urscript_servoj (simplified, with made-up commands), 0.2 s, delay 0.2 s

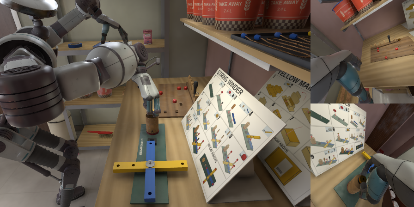R joints -23 98 55 129 69 -115 135, 517 -510 1002, 1 0 -100, -9 -100 0, 9, tips 19 37 134, 29 76 135, 9 56 86. L joints 148 38 -81 134 87 -97 96, 508 15 1203, 0 0 -100, -100 0 0, 119, tips 21 14 152, 30 -130 154, 6 -130 154. Torso joints 398. Camera 270 -1134 1406, 35 81 -47, 91 -41 -2
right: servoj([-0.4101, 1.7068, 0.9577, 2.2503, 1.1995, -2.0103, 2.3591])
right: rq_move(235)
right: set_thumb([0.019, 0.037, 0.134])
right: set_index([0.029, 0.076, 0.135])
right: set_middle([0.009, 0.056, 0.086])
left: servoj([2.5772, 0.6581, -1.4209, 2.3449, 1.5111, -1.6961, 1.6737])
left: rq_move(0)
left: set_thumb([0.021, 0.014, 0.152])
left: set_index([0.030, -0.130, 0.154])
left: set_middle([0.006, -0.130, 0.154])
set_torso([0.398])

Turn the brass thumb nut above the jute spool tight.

right: servoj([-0.4107, 1.7081, 0.9576, 2.2471, 1.2005, -2.0095, 2.3586])
right: rq_move(223)
right: set_thumb([0.024, 0.033, 0.133])
right: set_index([0.026, 0.082, 0.135])
